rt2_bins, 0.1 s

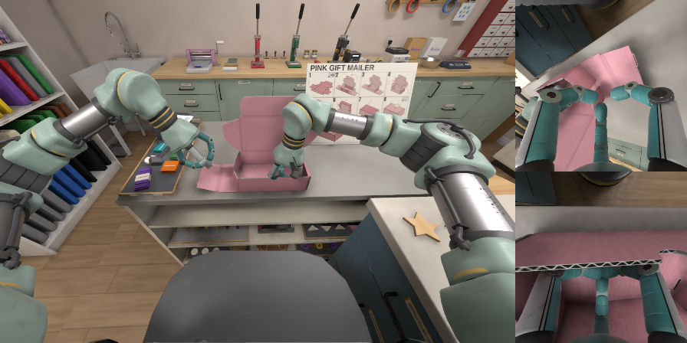R 502 -81 858, 1 10 -99, 47 88 9, 0, tips 0 -7 128, 7 4 129, -6 5 128. L 483 147 946, 2 -47 -88, -2 88 -47, 18, tips 0 23 133, 12 -7 133, -12 -7 133. Base. Head 0 45. Camera 104 2 1292, 71 0 -71, 0 -100 0

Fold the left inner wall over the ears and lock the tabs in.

0 128 128 128 128 128 128 255 128 128 128 128 128 128 128 128 128 128 121 126 126 128 128 242 128 126 128 128 128 128 129 128 128 128 128 128 128 128
